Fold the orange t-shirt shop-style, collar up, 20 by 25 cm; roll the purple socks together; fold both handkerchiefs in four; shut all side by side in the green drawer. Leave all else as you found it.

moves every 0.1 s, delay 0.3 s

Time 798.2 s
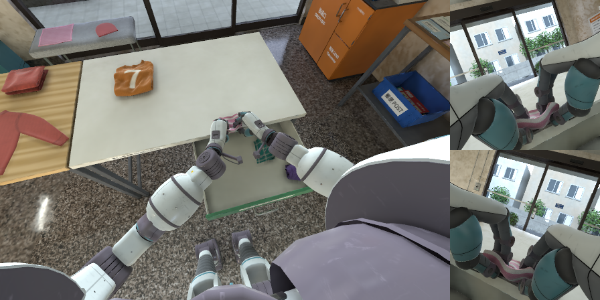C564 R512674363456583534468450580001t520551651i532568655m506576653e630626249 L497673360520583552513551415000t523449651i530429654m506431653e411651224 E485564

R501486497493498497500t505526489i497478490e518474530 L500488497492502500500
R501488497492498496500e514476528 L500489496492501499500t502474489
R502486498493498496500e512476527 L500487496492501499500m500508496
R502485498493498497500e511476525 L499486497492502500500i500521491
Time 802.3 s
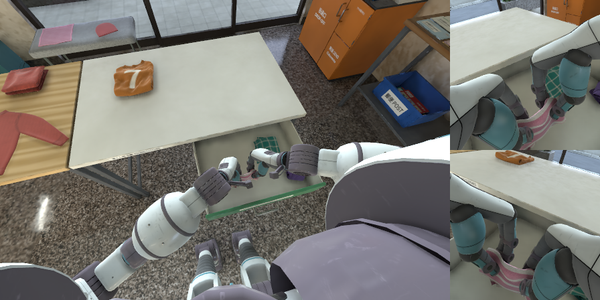C564 R526677306477593470456517588001t518550651i525569654m506574653e656587267 L510677302535593487506484401000t524448651i528428655m506432653e404649213 E485564

R503507491498499499500 L502508490e499500493
R502504496 L500505495499500500500
L499502498
R501500501
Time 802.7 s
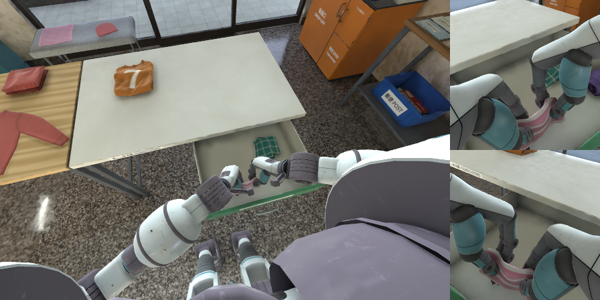C564 R528682300478592466456522587001t518550651i525569654m506574653e657587265 L512682295536592482505479402000t524448651i528428655m506432653e404649209 E485564

hold
hold
hold
hold
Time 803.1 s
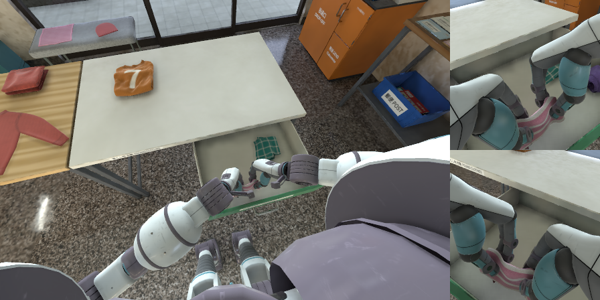C564 R529683298479591465456523587001t518550651i525569654m506574653e657587264 L513683293536591481505478403000t524448651i528428655m506432653e404649208 E485564

hold
R500502505499500500500 L498503504499499499500
R498506509 L497506508
R497509514498501500500 L496510512498500499500
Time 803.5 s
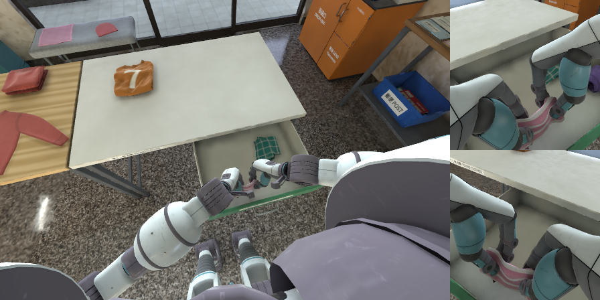C564 R529683298479591465456523587001t518550651i525569654m506574653e657587264 L513683293536591481505478403000t524448651i528428655m506432653e404649208 E485564

R497511516497501500500 L495512515497500499500
R497511517497500500500 L495512516497499499500
R496512517497500500500 L494513516497499499500
R496512518498501499500 L494513517
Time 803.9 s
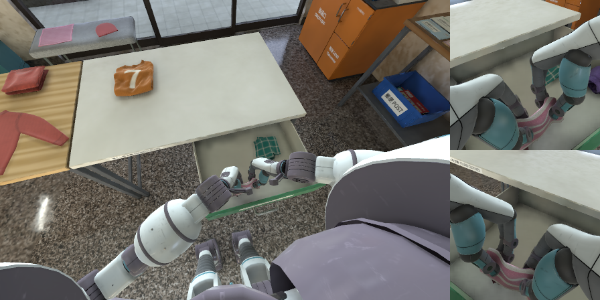C564 R528685300479590463456525586001t518550651i525569654m506574653e655590266 L512685296537591480505476403000t524448651i528428655m506432653e404649210 E485564

R496512519498500499500 L494513518498500500500
R496511518 L494513517498500500500
R496511518499500500500 L494512517498500499500
R496512518499500500500 L494512517e498499513
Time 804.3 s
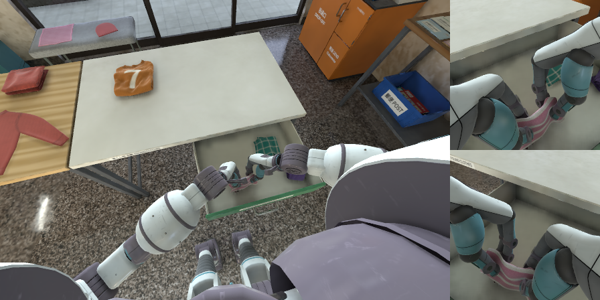C564 R526690307479589459457529585001t518550651i525569654m506574653e651596269 L510690303539589476506472404000t524448651i528428655m506432653e404649214 E485564

R496511519499500499500 L494512517499499500500e499499514
R496511519499500499500 L495512517498499500500
R496511519499500500500 L494511518
R496511519 L494512518499500500500
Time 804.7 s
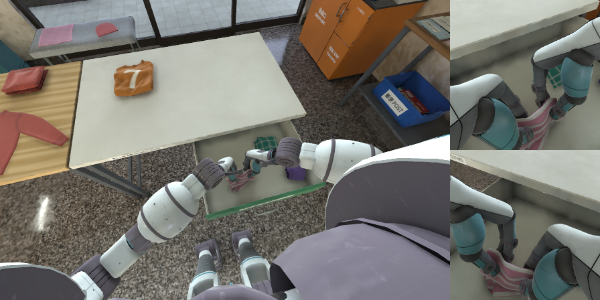C564 R524695314479588456456532584001t518550651i525569654m506574653e647601272 L508695310540588473505469405000t524448651i528428655m506432653e404649219 E485564

R495510519500500500500 L494511518
R496510519500500499500 L494511518
R496510519 L494511517500500500500
R496509517500500500500 L494510517
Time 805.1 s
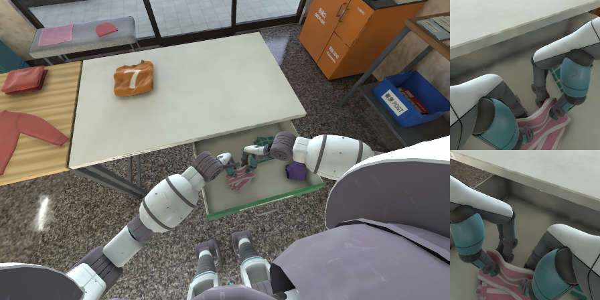C564 R522699321480587455457534584001t518550651i525569654m506574653e643605276 L506699317540587471505466406000t524448651i528428655m506432653e405649224 E485564

R496507516500500500500 L495508516500500500500
R497506513 L496507512
R498505510500500500500 L496506509
R499503506
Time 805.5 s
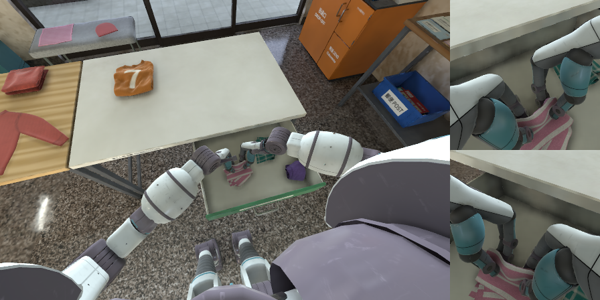C564 R521703328481587454457535583001t518550651i525569654m506574653e638610279 L504703324540587471505466406000t524448651i528428655m506432653e406648229 E485564

hold
L499501500
hold
hold
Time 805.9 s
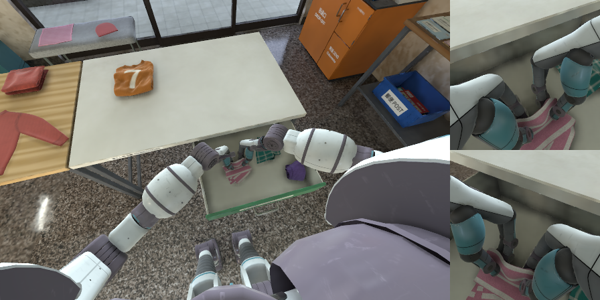C564 R520706332481586453457536583001t518550651i525569654m506574653e636612281 L503705328540587470505466406000t524448651i528428655m506432653e406648231 E485564

Rt506517493i504485494m500497499 Lt500484493i501515494m500502498
Rt504497500i504502499m500504501 Lt498503499i501500498m500493500
Rt503484502i503514500m500509502 Lt498517502i501490500m500486502
Rt502481502i501516500m500510501 Lt497520502i500488500m500486502
Rt501483502i501514501
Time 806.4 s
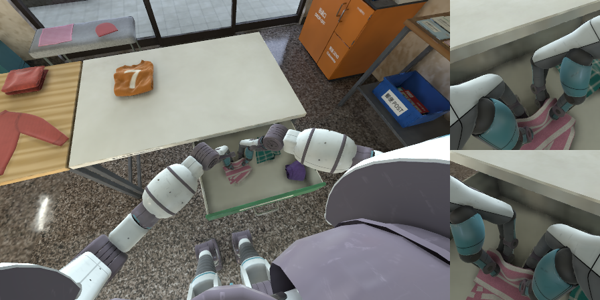C564 R520706332481586453457535583001t519550651i528569654m506574653e636612281 L503705328540587471505466406000t524448651i529428655m506431653e406648232 E485564

Rt500493500i501505500m500502500 Lt499506500i500496500m500497500
Rt500499500 Lt500501500
Ri500499500 Li500501500
hold
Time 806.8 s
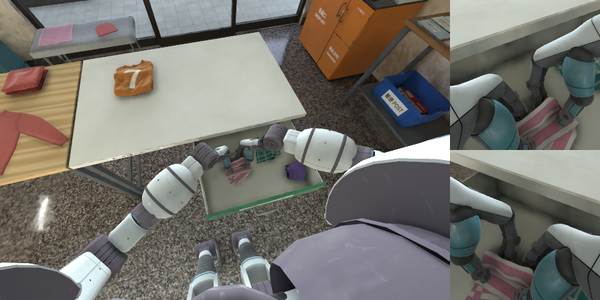C564 R520705332481586454457535583033t522531653i530585654m506584654e636612281 L503706328540587471505466406030t521467653i530417654m506417655e406648231 E485564

hold
R499500504 L499500504
R498500508 L498500508
R497499512501500500500 L497499512
R497497514502501500500e497499507 L496498513501500501500
R497493513503502501500 L496493512503499501500
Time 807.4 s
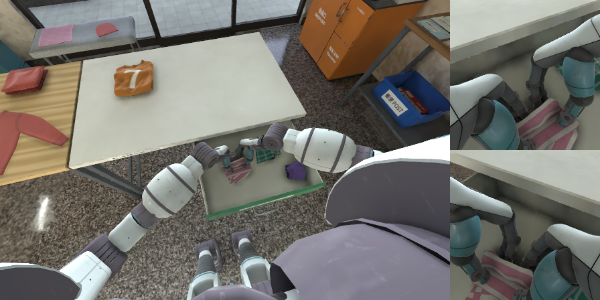C564 R519705333481586454457535583032t522532653i530584654m506584654e635612281 L503706329540587471505466406030t521467653i530417654m506417654e406648232 E485564

R499490510505502501500 L496489509505498502500
R501487504508502501500 L497486504507497503500
R503484500509503501500 L497484499509496503500e496501489
R504483498509503501500 L497483496509497503500
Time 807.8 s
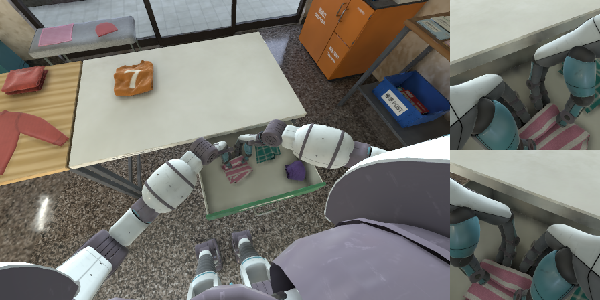C564 R518704339479588457458532585032t522532653i530584654m506584654e634612283 L501704334539588473506469405029t521467653i530417654m506417654e407648235 E485564

R506483497509503501500 L496484495508497504500
R507484497508503500500 L496485494506498504500
R508486495506502499500 L496487491504498504500
R509487494505501498500 L496487491504499504500
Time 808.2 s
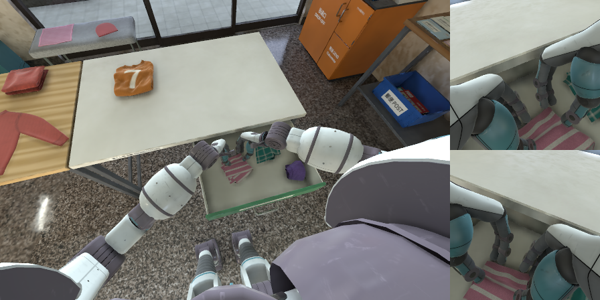C564 R519697340477592469461520590032t522532653i530584654m506584654e638610279 L499697335536592486512481403029t521467653i530417654m506417654e405648231 E485564

R510487494504501498500 L495487490503499504500
R509488494504501498500 L495487489502499504500
R510488494504501498500 L495487489502499504500
R510487493504501498500 L495487490503499505500
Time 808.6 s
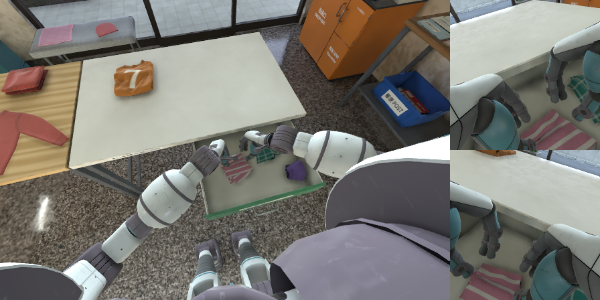C564 R523691338477595479464512592032t522532653i530584654m506584654e643606273 L497691331531595494515489402029t521467653i530417654m506417654e404648226 E485564

R509487493505500498500 L495487490503499505500
R509487494505500498500 L495488490503499504500e495498495
R509488494504501498500 L495488490503499504500
R509489494504501498500 L495488491502500504500
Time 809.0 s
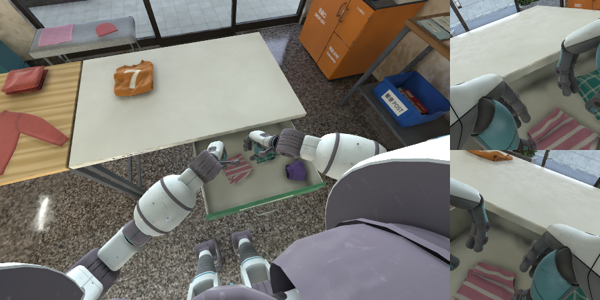C564 R527685336480597485466507594032t522532653i530584654m506584654e647602270 L495685327525597498518494402029t521467653i530417654m506417654e403648222 E485564

R509491494503501498500 L496490491502500503500
R507492496502501499500 L497492493502499503500
R504493497502500499500 L498495495
L499496498
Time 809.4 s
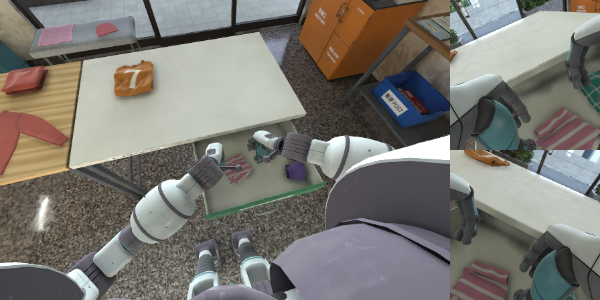C564 R531680333482598492467502594032t522532653i530584654m506584654e651597267 L492680323519598502519499402029t521467653i530417654m506417654e401648220 E485564

L499499500
hold
R500500500
hold
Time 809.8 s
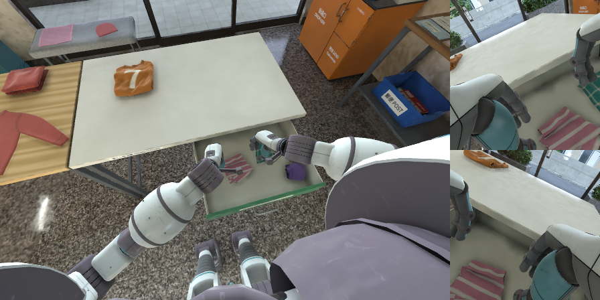C564 R533678333484598494467500594032t522532653i530584654m506584654e653594265 L491678321517598504520500402029t521467653i530417654m506417654e401648219 E485564

R502500501 L501503500499497501500
R504501503501500499500 L502506500499494503500
R506501505501500498500 L503508501498492504500
R507501506501500498500 L504510502497490504500
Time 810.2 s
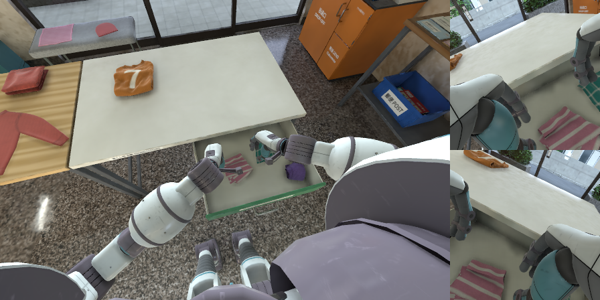C564 R533678333484598494467500594032t522532653i530584654m506584654e653594265 L491678321517598504520500402029t521467653i530417654m506417654e401648219 E485564

R508501507501500498500 L504511502497488504500
R508501507500500497500 L504512502497487504500e527508504
R508500507501500497500 L504512502497487505500
R508501507501500497500 L504512502497488505500
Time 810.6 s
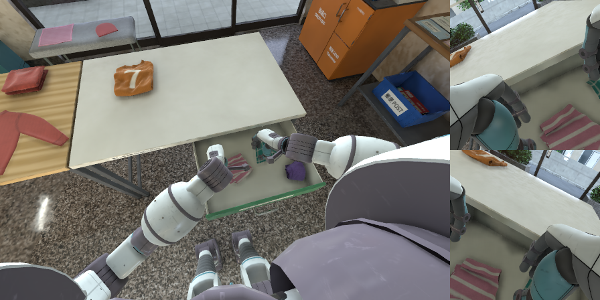C564 R536678335486599496467500594032t522532653i530584654m506584654e653593266 L492682322512599502533498406029t521467653i530417654m506417654e409651219 E485564

R508502506501500497500 L504512501497488505500
R508501507 L504512502497488505500
R508500507501500498500 L504513502496488505500
R508500507501500497500 L504513502496487505500
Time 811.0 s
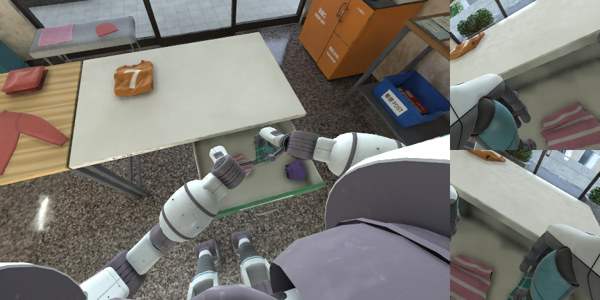C564 R539679338490599496467500594032t522532653i530584654m506584654e654592267 L494688322506600499550496414029t521467653i530417654m506417654e421654220 E485564

R508501507501501497500 L504515502497488505500e525503508
R508502507501501497500 L504518502498489504500e521502508
R508501507501500497500 L502521502498492503500
R507500507 L501521501499496502500
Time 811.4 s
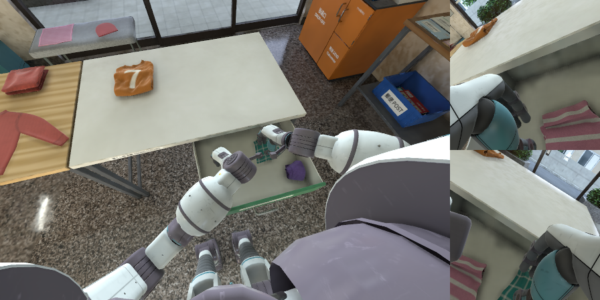C564 R543679341494600498467500594032t522532653i530584654m506584654e654591268 L495693323500600494566496425029t521467653i530417654m506417654e433656222 E485564

R507501506501500498500 L500521500
R506501505501500498500 L500519500
R505500504501500498500 L500514500
R504500503 L500510500
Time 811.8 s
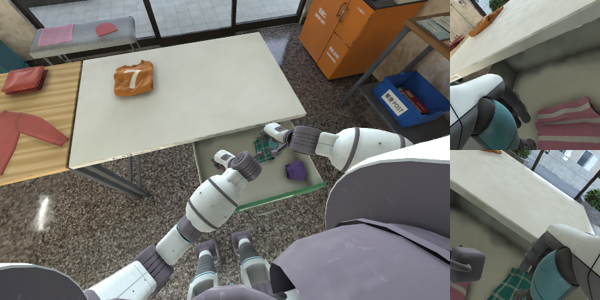C564 R546680344497600499467500594032t522532653i530584654m506584654e655589269 L496702323496600492573497432029t521467653i530417654m506417654e440657224 E485564

R503501502500500499500 L501506500
hold
L500500500
hold
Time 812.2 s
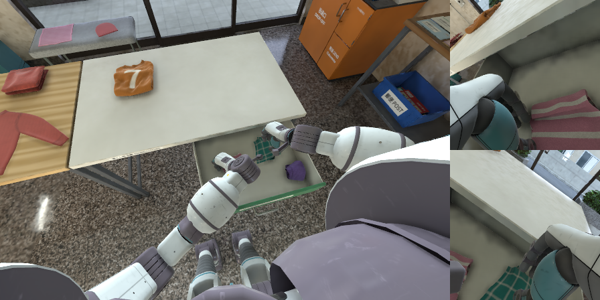C564 R548680345500600500467500594032t522532653i530584654m506584654e655589269 L496708323496600492573497432029t521467653i530417654m506417654e441657223 E485564

hold
L500502500500499500500
L501504500500498500500
L501505500500498500500
L501504500
L501502500500499500500
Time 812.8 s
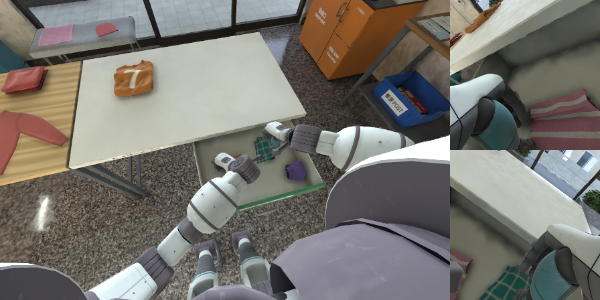C564 R549680345500600500467500594032t522532653i530584654m506584654e655589269 L496708323496600492573497432029t521467653i530417654m506417654e441657223 E485564

hold
hold
hold
L500501500e497499502
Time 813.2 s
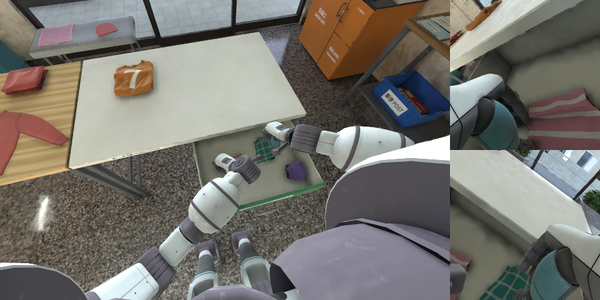C564 R549680345500600500467500594032t522532653i530584654m506584654e655589269 L496710323496600492575497434029t521467653i530417654m506417654e442657223 E485564

L501503499
hold
hold
L500501500
hold
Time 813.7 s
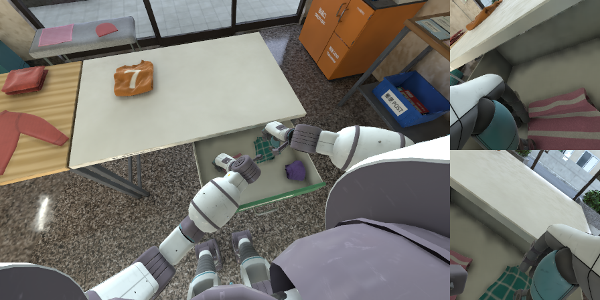C564 R549680346500600500467500594032t522532653i530584654m506584654e655589270 L496710324496600492575497434029t521467653i530417654m506417654e442657223 E485564

Lt500502500i500497500m500498500
L501501499500502500500t500506500i500492501m500494500
L501501497500504500500t500509500i500487501m500491500
L501501497500505501500t500511500i501483500m500489500
L501502497500505501500t500511500i501481499m500489500
L501502497500505500500t500509500i501483499m500491500
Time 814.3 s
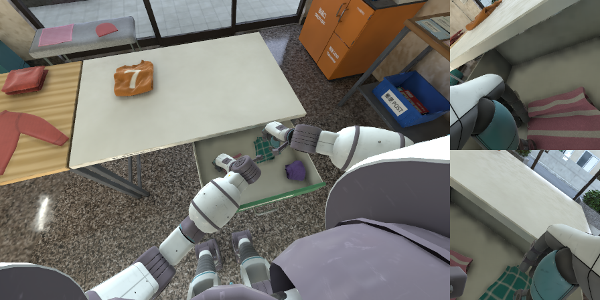C564 R549680346500600500467500594032t522532653i530584654m506584654e655589269 L497711323496600492574498433033t521469653i530416654m506415654e442657223 E485564

L501501497500504500500i500488499m500495500
L501501497500504500500i500494500
L501501497500503500500i500499500
L501500497500503499500i500502501
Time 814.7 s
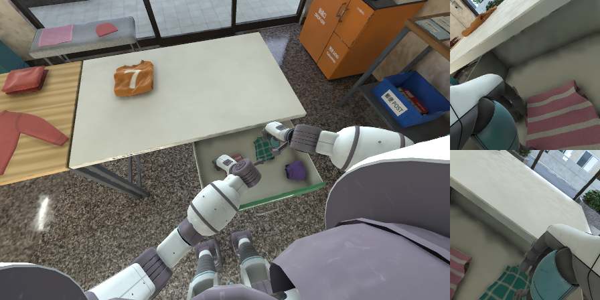C564 R549680346500600500467500594032t522532653i530584654m506584654e655589269 L497711322495600493569499428063t521482653i530396654m506401655e439657222 E485564

L502500497500503499500i500505501
L501501497500503500500t501496500i500503501m500501500
L501501497t501491500i500506501m500503500
L501501498500501500500t501486499i499509500m500504499
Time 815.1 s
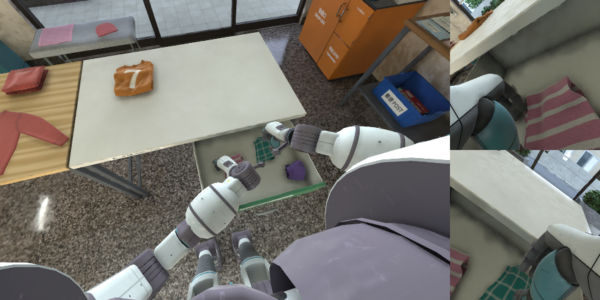C564 R549680346500600500467500594032t522532653i530584654m506584654e655589269 L498711321494600494565499424069t521484653i530390654m506400655e437657221 E485564

Lt501488499i499510500m500504499
Lt500494499m500504499
Lm500504500
Lt499501501
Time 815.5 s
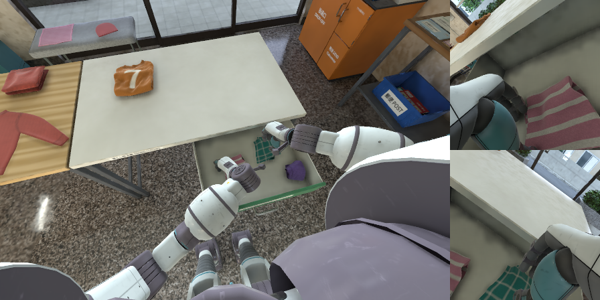C564 R549680346500600500467500594032t522532653i530584654m506584654e655589270 L498711320494600495563500423057t522477653i530396655m506402654e436657221 E485564

L500501499499500500500t499502501m500502501
Lm500502501
L500501500i501502500m500502500
R500499500
